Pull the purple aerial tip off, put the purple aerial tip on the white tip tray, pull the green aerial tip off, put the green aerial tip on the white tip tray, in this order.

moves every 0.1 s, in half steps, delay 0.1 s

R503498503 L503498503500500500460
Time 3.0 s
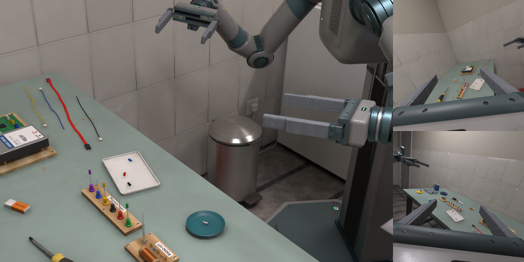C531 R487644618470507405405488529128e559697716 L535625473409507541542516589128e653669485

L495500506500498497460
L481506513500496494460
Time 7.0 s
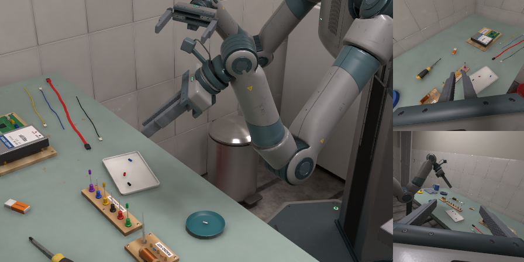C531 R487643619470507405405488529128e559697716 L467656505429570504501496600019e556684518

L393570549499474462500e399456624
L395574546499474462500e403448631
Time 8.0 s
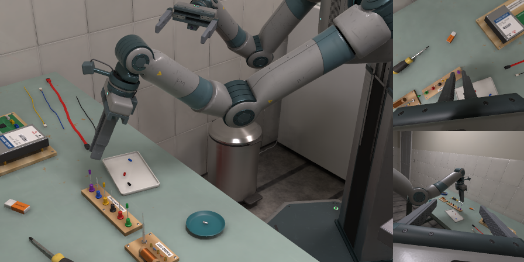C531 R487643619470507405405488529128e559697717 L438681517461592491476500597019e527666556

hold
hold
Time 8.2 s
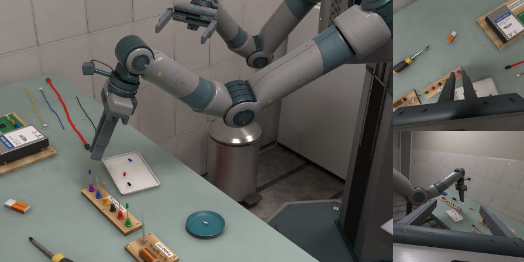C531 R487643619470507405405488529128e559697717 L438681517461592490475500597019e527666556

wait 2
L503498497
L503496497
hold
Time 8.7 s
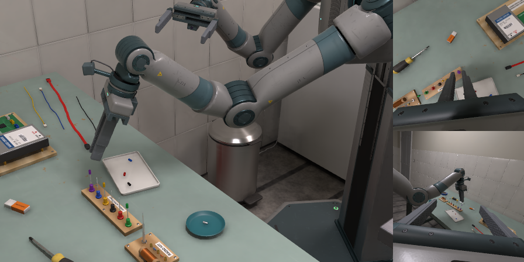C531 R487643619470507405405488529128e559697717 L438681517461592490475500597019e527666556

hold
L503498500
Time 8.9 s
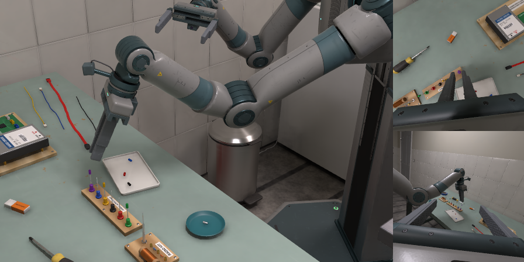C531 R487643619470507405405488529128e559697717 L438681517461592490475500597019e527666556

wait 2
L498506499
L494516498e496496510
L488532495e494494519
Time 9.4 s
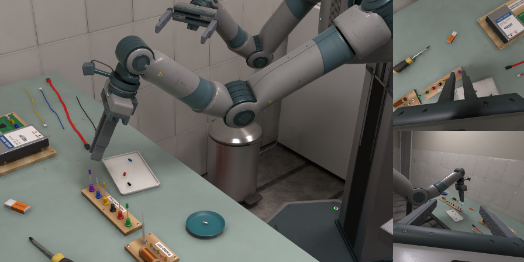C531 R487643619470507405405488529128e559697717 L438681517461592490475500597019e527666556

L483540495e492490527
L483542495500500500500e494492524
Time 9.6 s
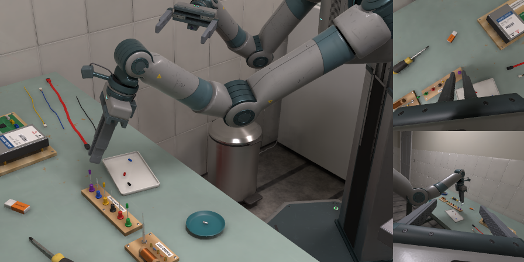C531 R487643619470507405405488529128e559697717 L437683516461592490475500597019e526666558

L486538498e494492519
L491528498e495494514
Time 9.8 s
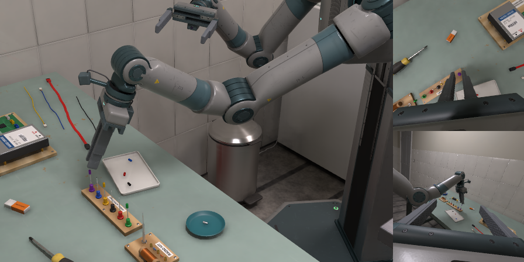C531 R487643619470507405405488529128e559697717 L435687516461592490475500597019e526666560

L494518498e495492514
L497508497
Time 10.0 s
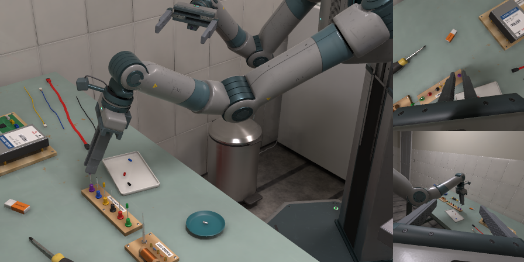C531 R487643619470507405405488529128e559697717 L434690516461592491475499597019e526665561

hold
hold
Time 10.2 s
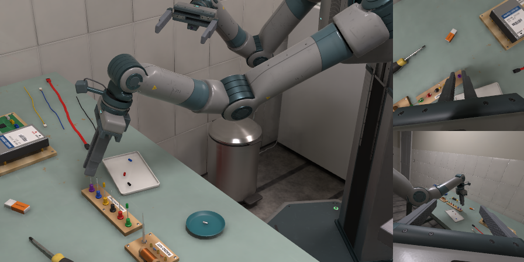C531 R487643619470507405405488529128e559696717 L433691515461592491475500597019e525665562

hold
L503498500500500500480
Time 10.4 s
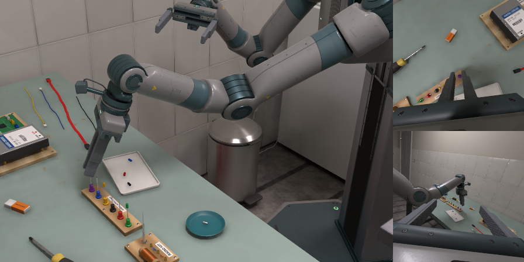C531 R487643619470507405405488529128e559696717 L433692515461592490475500597019e525665563

hold
hold
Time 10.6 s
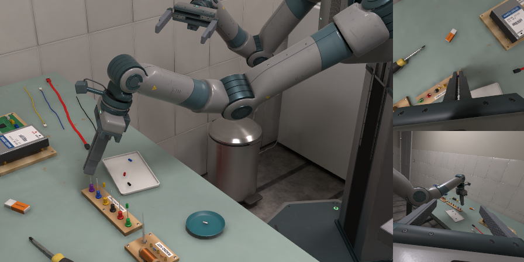C531 R487643619470507405405488529128e559696717 L433692515461592490475500597005e525665563

L503498500
L503496500
L503490500e493490508
L503482500e489484512
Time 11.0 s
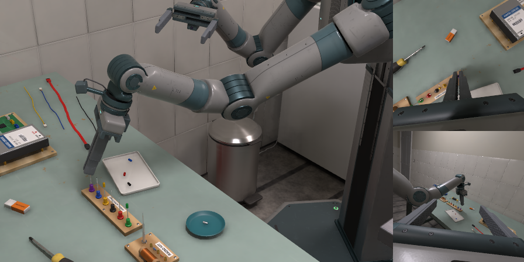C531 R487644619470507405405488529128e559696717 L433692515461592490475500597005e525665563

L503472500e484476515
L503466500e485476511
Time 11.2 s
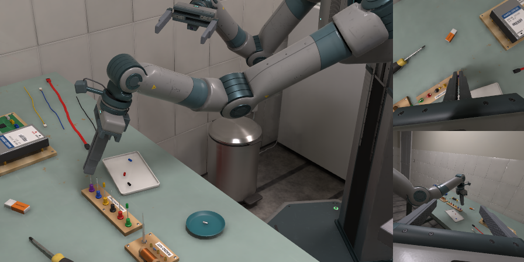C531 R487644619470507405405489529128e559697717 L433691515462592490475500597005e525664564

L503466500
L503480500
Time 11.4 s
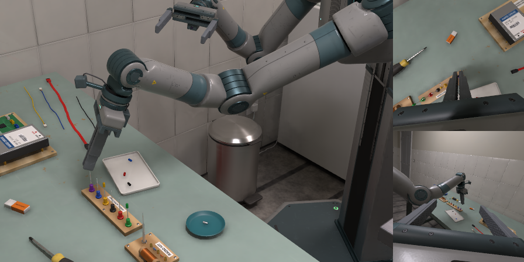C531 R487643619470507405405488529128e559697717 L433687515461592490475500597005e524662565

hold
hold
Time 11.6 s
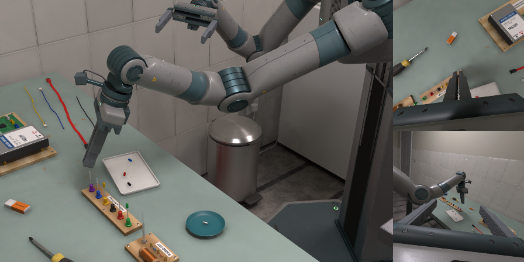C531 R487643619470507405405488529128e559697717 L433686515461592490475500597005e523661565

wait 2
L503498500
hold
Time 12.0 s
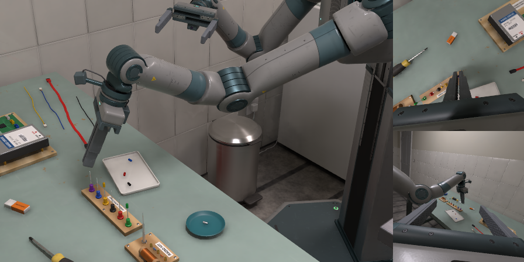C531 R487643619470507405405488529128e559697717 L433686515461592490475500597005e523660565

hold
L502498501
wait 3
L509490505
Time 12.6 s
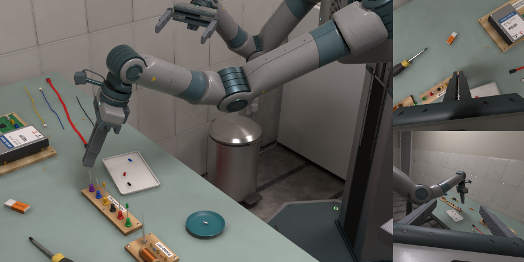C531 R487643619470507405405488529128e559697717 L433686516461592490475500597005e523661566

L519484514
L539482532500502500500
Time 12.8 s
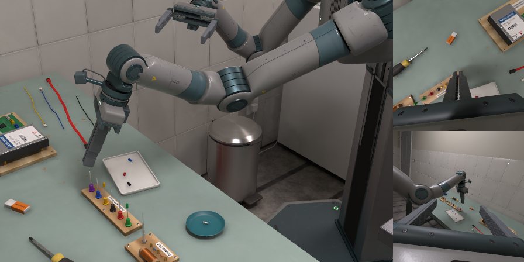C531 R487643619470507405405488529128e559697717 L434685516461592490475500597005e523661566

L559486552500506497500
L579496567501508496500
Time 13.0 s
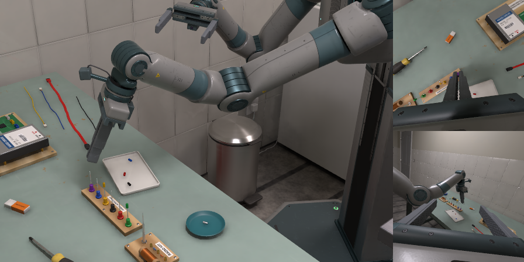C531 R487643619470507405405488529128e559697717 L437684519461592491476500597005e523662568

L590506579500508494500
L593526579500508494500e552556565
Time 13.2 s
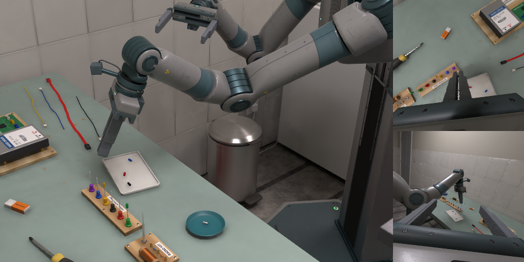C531 R487643619470507405405488529128e559697717 L443684524461592491478500598005e526665573

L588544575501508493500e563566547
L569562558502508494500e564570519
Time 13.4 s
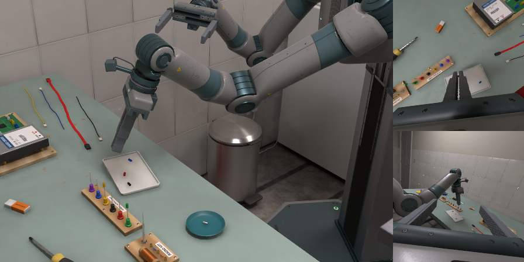C531 R487643619470507405405488529128e559697717 L451686531462592492480501598005e530669579

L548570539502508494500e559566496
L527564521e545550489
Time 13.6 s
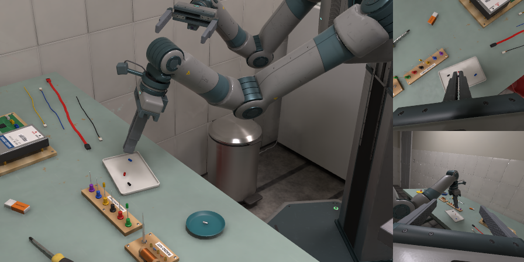C531 R487643619470507405405488529128e559696717 L456691536464593493482501598005e536675582

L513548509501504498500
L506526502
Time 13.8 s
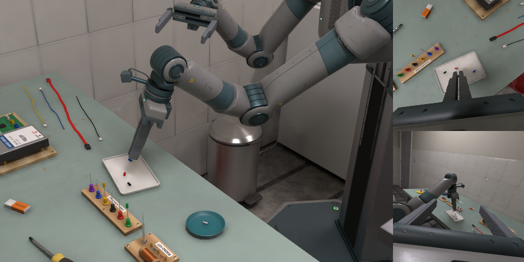C531 R487643619470507405405488529128e559696717 L458696538465593494484501599005e540680581

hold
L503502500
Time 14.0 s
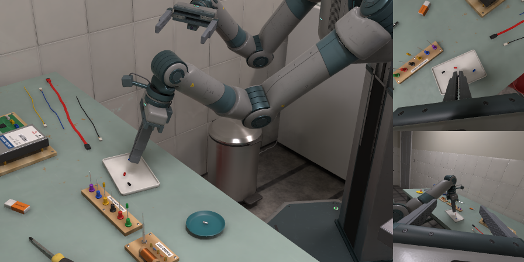C531 R487643619470507405405488529128e559696717 L458699538464593494484500599005e542682581

hold
hold
hold
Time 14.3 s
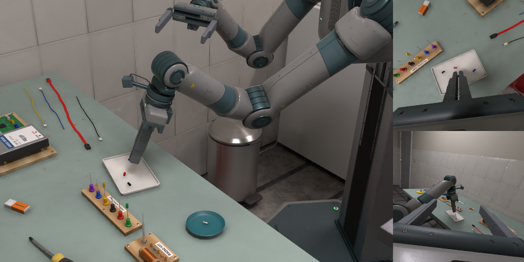C531 R487643619470507405405488529128e559696717 L458699538464593494484500599005e542682581

L501510498
L503520497
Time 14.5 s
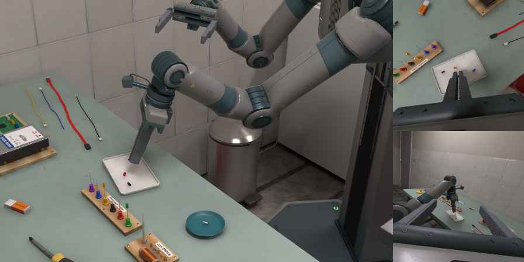C531 R487643619470507405405488529128e559696717 L458699538464593494484500599005e542682581

L503530497e512514492
L501530498e516518488
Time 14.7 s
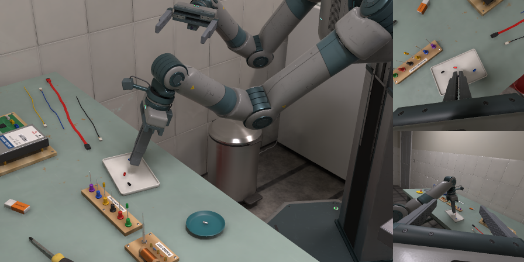C531 R487643619470507405405488529128e559697717 L458701538465593494485500599005e543683581

L501526498e513516488
L501518498
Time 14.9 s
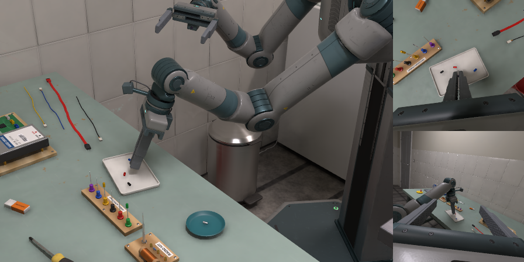C531 R487643619470507405405488529128e559697717 L458704538465593494484500599005e544684580

L501510498
L501506498
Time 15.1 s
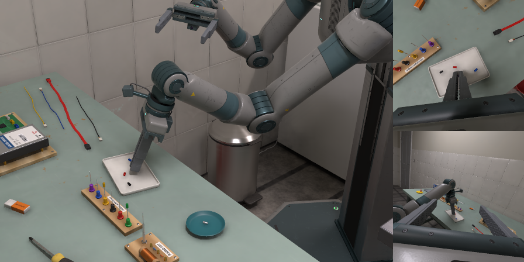C531 R487643619470507405405488529128e559697717 L458705538464593494485500599005e545685579

hold
L503500500500500500515
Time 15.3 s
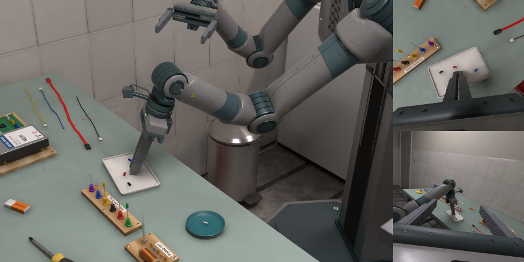C531 R487643619470507405405488529128e559697717 L458706538464593494485500599005e545686579

hold
hold
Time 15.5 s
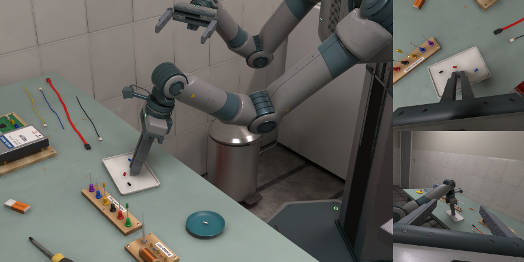C531 R487643619470507405405488529128e559697717 L458706538464593494484500599020e545686579

hold
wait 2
L501486498
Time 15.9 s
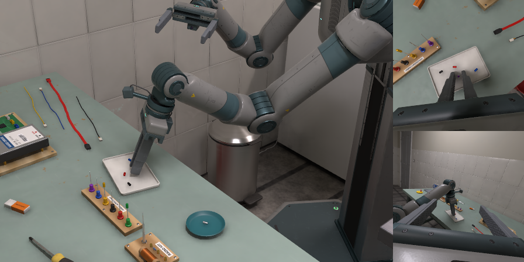C531 R487643619470507405405488529128e559697717 L458706538465593494485500599020e545686580

L501468498
L501438496502498501500
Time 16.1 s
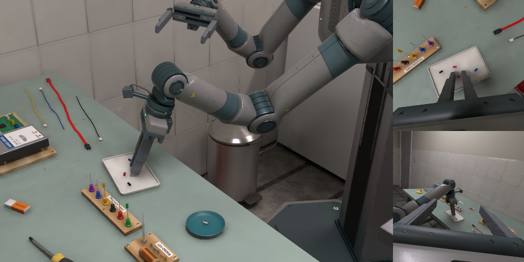C531 R487643619470507405405488529128e559697717 L458705538465593494485500599020e545686580

L502414491502494501500
L503394473500488503500
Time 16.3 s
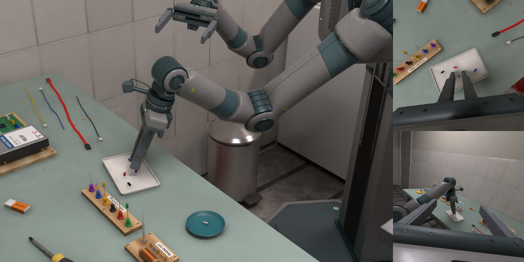C531 R487643619470507405405488529128e559697717 L458700538464593494484500599020e544684579

L507392450499482502500e442442487
L509414417499480502500e442440484
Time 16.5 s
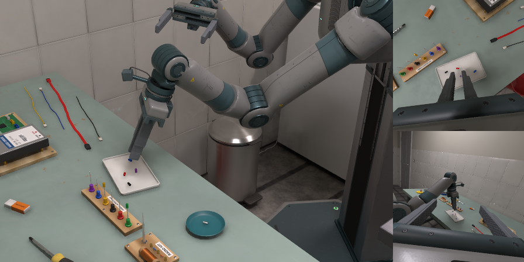C531 R487643619470507405405488529128e559697717 L458691536464593493481500598020e540681579

L512442393500480500500e446442479
L513472373500480500500e454448473
